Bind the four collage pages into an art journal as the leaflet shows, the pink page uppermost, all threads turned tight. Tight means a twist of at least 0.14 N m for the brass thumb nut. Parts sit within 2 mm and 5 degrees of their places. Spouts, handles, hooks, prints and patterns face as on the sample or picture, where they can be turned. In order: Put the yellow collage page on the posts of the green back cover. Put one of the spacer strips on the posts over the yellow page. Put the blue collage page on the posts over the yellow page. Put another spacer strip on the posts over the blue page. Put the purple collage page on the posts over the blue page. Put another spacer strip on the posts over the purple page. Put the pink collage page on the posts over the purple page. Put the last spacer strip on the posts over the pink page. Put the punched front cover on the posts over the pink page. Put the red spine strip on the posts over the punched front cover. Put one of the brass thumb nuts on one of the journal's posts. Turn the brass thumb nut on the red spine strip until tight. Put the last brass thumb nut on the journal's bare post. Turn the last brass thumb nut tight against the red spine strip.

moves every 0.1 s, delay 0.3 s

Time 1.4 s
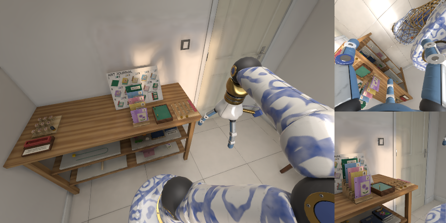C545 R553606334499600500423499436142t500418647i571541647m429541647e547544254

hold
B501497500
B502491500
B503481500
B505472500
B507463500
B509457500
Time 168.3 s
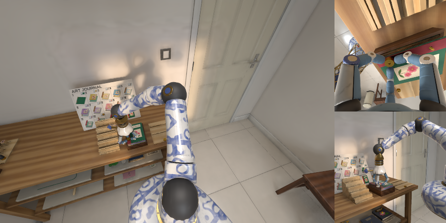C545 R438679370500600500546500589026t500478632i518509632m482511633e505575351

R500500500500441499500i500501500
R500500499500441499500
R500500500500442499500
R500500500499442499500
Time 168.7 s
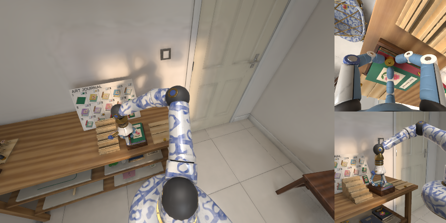C545 R438679370500600500463500593028t500478633i519510632m481511633e509581354

R500500500499442499500
R500500500500441500500
R500500500500441500500e502503501
R500500500500441499500
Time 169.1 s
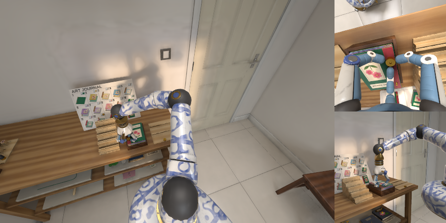C545 R438678370500600500406500533028t500478633i519511632m481511633e512586356

R500500500500441499500e498497499
R500500500500442500500
R500500500500441500500e501503501
R500500500500440499500e498497499
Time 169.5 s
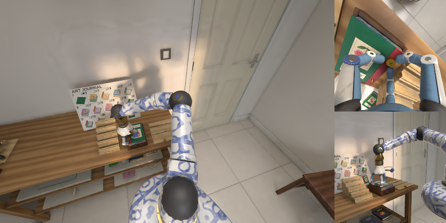C545 R438679370500600500414500449028t500478633i519511632m481511633e513589357

R500500500500442499500
R500499499500441499500e500498499
R500499500500440500500e499497499
R500500500500440500500
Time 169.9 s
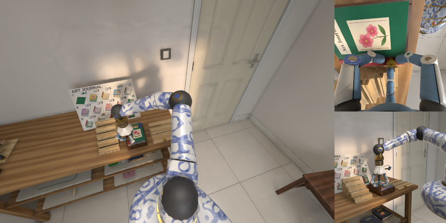C545 R438679370500600500481500402028t500478633i519511632m481511633e513588356

R500500500500445499500
R501500500500465499500
R500500500500486500500
hold
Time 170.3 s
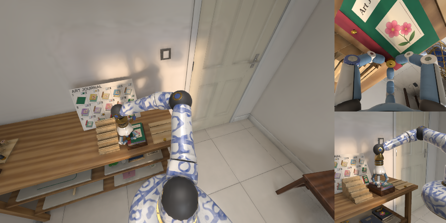C545 R438678370500600500562500422028t500478633i519511632m481511633e513588356

hold
R500499499500503500500t500503500i498499500m502498500
R500499499500506500500t500505500i496498500m504497500
R500499500500513500500t500505500m504497500
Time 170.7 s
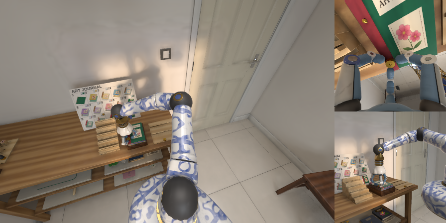C545 R438678370500600500578500437028t500478633i519511632m481511633e514590357

R500500500500522500500t500504500i496498500m505498500
R500500500500537500500t500504500i496498500m500500499
R500500500500551501500t500499500i500499500m501499499
R500500500500558501500t500501498i497498498m504497497
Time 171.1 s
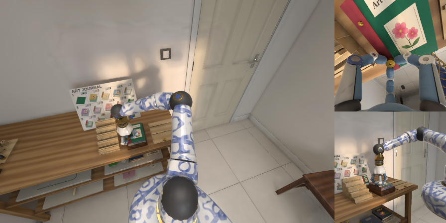C545 R438678370500600500568500427020t500483633i516509632m484509633e513589357

R500500499500560501500t500503496i494497495m508495495
R500500500500560500500t500505496i491496494m510494494
R499499500500560500500
R499499501500560500500t500504498m508495495
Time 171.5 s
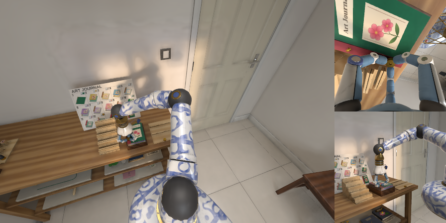C545 R438678370500600500501500400017t500484632i515507632m485509632e512586355

R500499501500560501500e490484493
R500499501500560501500i491498495
R500499501500559501500
R500500501500560500500
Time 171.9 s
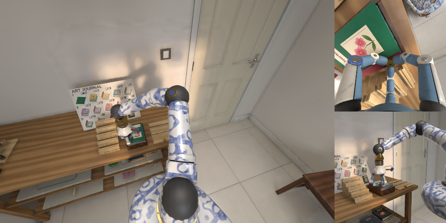C545 R438678370500600500424500435015t500485631i515506632m487509632e509580353

R500500501500560500500e492491494
R499499501501560501500e494494496
R500499501501560501500e499498499
R500499501500560501500e500501501
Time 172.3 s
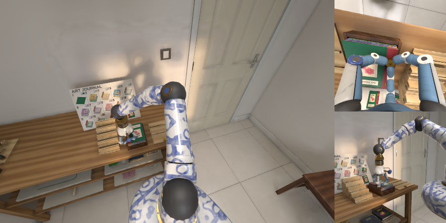C545 R438679370500600500401500516015t500485631i515506632m487508632e505574350

R500500501500559501500e500501500
R500500501500560501500e500501500
R500500501500560501500e498498499
R500499501500560501500e500499500
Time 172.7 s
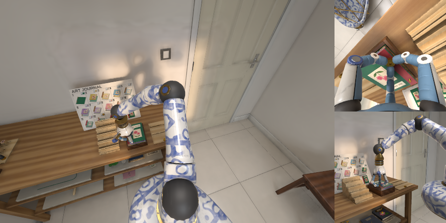C545 R438679370500600500449500586015t500485631i515506632m487508632e504573349

R500499501500560501500e501502501
R500500501500560501500e500500500
R500500501500560500500e500500500
R500500501500559500500
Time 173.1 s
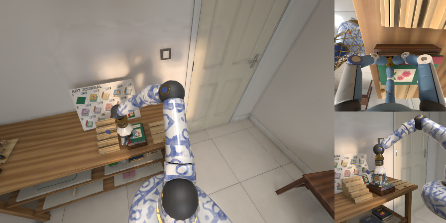C545 R438678370500600500533500594015t500485631i514506632m486508632e503572349

R500500501500556501500
R500499501501536500500
R500499501501514500500
hold
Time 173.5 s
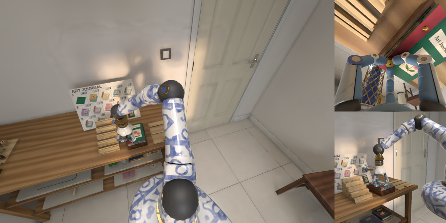C545 R438679370500600500593500536015t500484631i514506632m486508632e502572349

hold
R500500500500495500500t500503498i494499496m507497495
R500500500500490500500t500501500i498499499m502499499
R500500500500482500500t500499500i501500500m500501500
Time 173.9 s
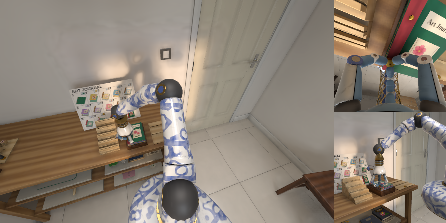C545 R438679370500600500599500514015t500485631i514506632m486508632e501569347

R500500500500473499500t500498500i502500500m499501500
R501500500500460499500t500498500i502501500m499501500
R501500501499448499500t500497500i503501500m498501500
R500500500499443499500t500496500i503502500m497502500
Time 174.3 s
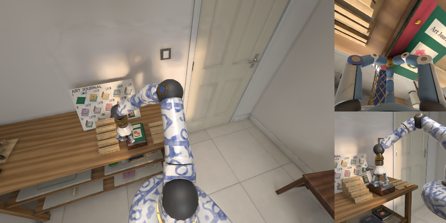C545 R438679370500600501594500533017t500484632i514507632m485508633e502570348

R500500500500441500500i503502500
R500500500500441500500i502502500
R500500500500441499500i501502501
R500500500500441499500t500499501i501502501
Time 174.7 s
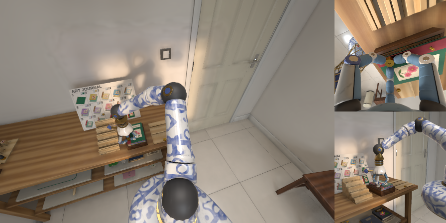C545 R438679370500600500547500588024t500480632i517508632m482510633e505575351

R500500500500442499500e509517507
R500500500499441499500
R500500500499441499500
R500500500500441500500
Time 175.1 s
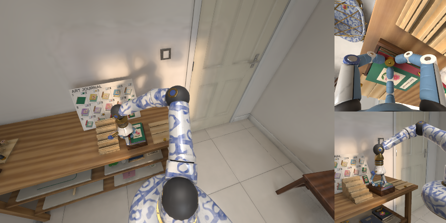C545 R439678370500600500463500593027t500478632i519510632m481511633e509581354

R500500500500442500500
R500500500500442499500e500502501
R500500500500442499500
R500500499500441499500e501503501
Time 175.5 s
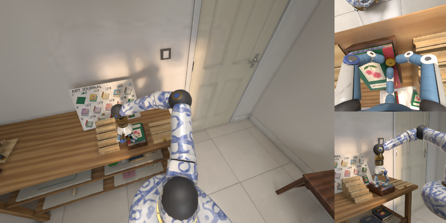C545 R438678370500600500405500533028t500478632i519511633m481511633e513587356

R500500500500441499500e499497499
R500500500500440499500
R500500500500441499500e501501500
R500500500499441500500e500497499
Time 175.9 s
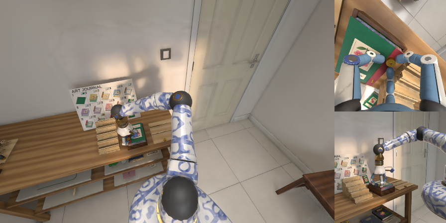C545 R438679370500600500414500450028t500478632i519511633m481511633e513589357

R500499500499442500500
R500499500500442499500e499497499
R500500500500442499500e499498499
R500500500500441500500
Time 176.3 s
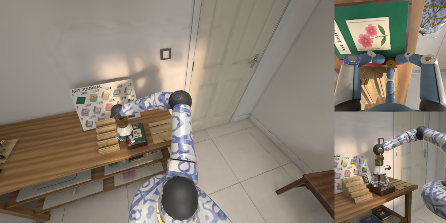C545 R438679370500600500482500402028t500478632i519511633m481511633e513588356

R500500500500444500500
R501500500500465500500
R500500499500487500500
hold
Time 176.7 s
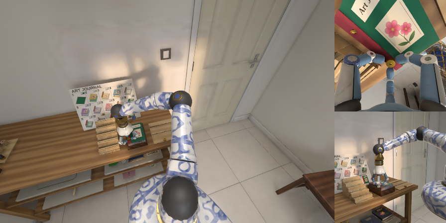C545 R438678370500600500563500422028t500478632i519511633m481511633e513589357

hold
R500499500500501500500t500503500i497499500m503499500
R500499500500503500500t500505500i496498500m505498500
R500500500500508500500t500505500i496498500
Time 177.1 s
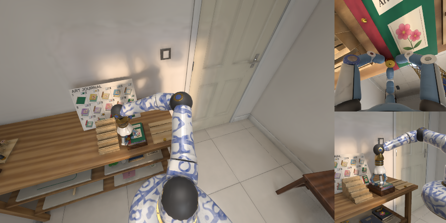C545 R438678370500600500577500437028t500478632i519511633m481511633e514590357

R500500500500514500500t500504500i496497500m504497500
R500500501500525500500t500504500i496498500m500499500
R500500501500537500500i496498500
R499500500500547500500t500502498i495498497m506496496
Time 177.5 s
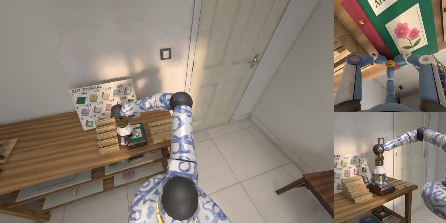C545 R438678370500600500572500431019t500483632i515509633m485509633e514590357

R500500500501554501500t500507494i487494490m515491489
R500499499501555501500t500512490i481491483m521487482
R500499500500553501500
R499499500500550500500t500511492m519487483
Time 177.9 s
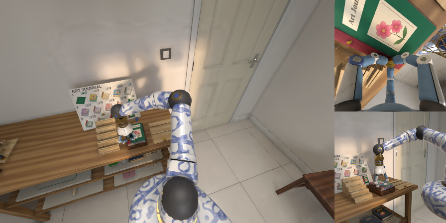C545 R438678370500600500522500403016t500485632i514506633m485510633e512587356

R499499500500547500500i480493485m519487484
R499499501500542501500t500510493i480494485
R499499501500539501500m518488485
R499499501500536501500
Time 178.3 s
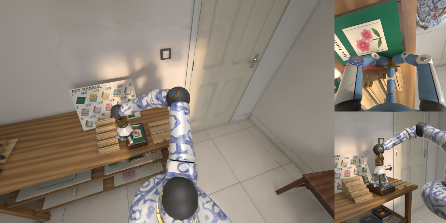C545 R438678370501600500450501414015t500486631i515505632m486509633e510582354

R499500501500534501500t500509493i481496486m517488485
R499500501500533500500t500509494m516488486
R499499501500532500500e492490495
R499499502501532500500
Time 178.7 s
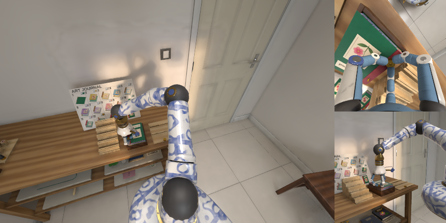C545 R438678370500600500412500453015t500486631i515505632m487510633e508579353

R499499502501532501500i480498486
R499499501500532501500m515487486
R499499501500532501500t500508494i479499486
R499499501500532500500i479500486m514486486e496496498
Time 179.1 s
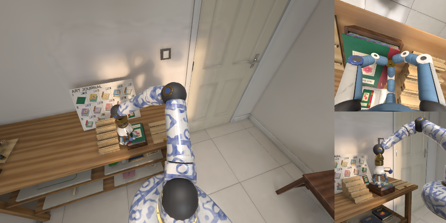C545 R438679370501600500400501499015t500486631i516504632m487510633e505575351

R500499502501533500500e499499500
R500499502501533500500
R500500502500533500500i478501486e500500499
R500500501500532501500t500509495i477502486m515484485e501502501
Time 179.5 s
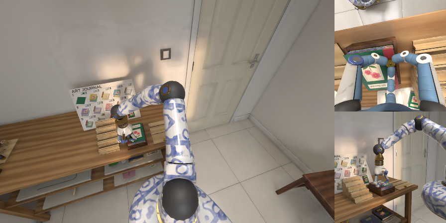C545 R438679370500600500410500544015t500485631i516503632m487510633e504573350

R500500501500531501500
R500499502500524500500
R500499502500516500500i476503485m514483485
R500500500500499500500
